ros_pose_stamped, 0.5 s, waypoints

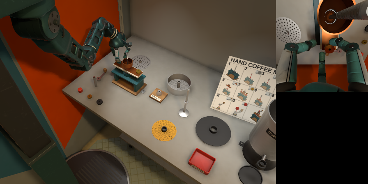R 524 164 908, 1 -10 -99, -90 43 -5, 37, tips 0 -25 152, 26 15 154, -22 13 152. Base. Camera -157 -611 1774, 48 45 -75, 67 -74 -2
pose: {position: {x: 0.5236, y: 0.1635, z: 0.9079}, orientation: {x: 0.534, y: -0.844, z: 0.046, w: 0.025}}
gripper: {position: 0.0371}
thumb: {thumb_x: 0.0000, thumb_y: -0.0251, thumb_z: 0.1521}
index: {index_x: 0.0262, index_y: 0.0151, index_z: 0.1537}
middle: {middle_x: -0.0218, middle_y: 0.0126, middle_z: 0.1520}
base: {forward: 0.0000, left: 0.0000, turn_left: 0.000}

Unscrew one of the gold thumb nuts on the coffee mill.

pose: {position: {x: 0.4951, y: 0.1486, z: 0.9077}, orientation: {x: 0.535, y: -0.843, z: 0.046, w: 0.024}}
gripper: {position: 0.0346}
thumb: {thumb_x: 0.0000, thumb_y: -0.0260, thumb_z: 0.1519}
index: {index_x: 0.0214, index_y: 0.0125, index_z: 0.1520}
middle: {middle_x: -0.0224, middle_y: 0.0123, middle_z: 0.1521}
base: {forward: 0.0002, left: 0.0000, turn_left: 0.000}
